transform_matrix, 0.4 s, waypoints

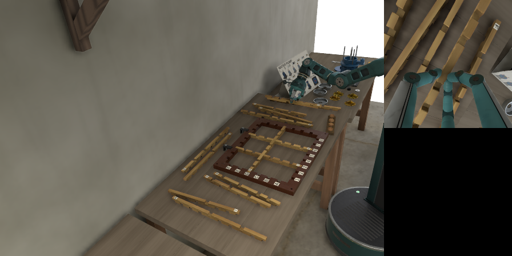R 217 -554 76, 14 -24 -96, -87 -50 0, 8, tips 0 -23 153, 6 4 147, -6 4 148. Base. Camera 1468 905 1072, -29 -80 -52, -90 41 -12
matrix: 0.481 -0.866 0.140 0.217 -0.833 -0.501 -0.237 -0.554 0.276 -0.003 -0.961 0.076; gripper: 0.008; thumb: 0.000 -0.023 0.153; index: 0.006 0.004 0.147; middle: -0.006 0.004 0.148
base: 0.000 0.000 0.000

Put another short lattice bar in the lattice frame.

matrix: 0.481 -0.866 0.140 0.217 -0.832 -0.501 -0.237 -0.554 0.276 -0.002 -0.961 0.076; gripper: 0.014; thumb: 0.000 0.017 0.125; index: -0.006 -0.016 0.133; middle: 0.008 -0.018 0.131
base: 0.051 -0.002 -0.082
